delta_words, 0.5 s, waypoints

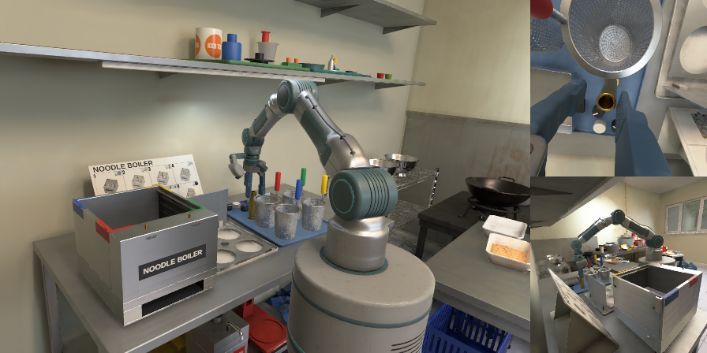R -35 487 1434, 0 100 -1, -85 -1 -52, 50. Base. Camera 602, 2 27 96, 100 -6 0

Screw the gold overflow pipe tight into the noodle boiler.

R down 16 tipaway 0 B500500500
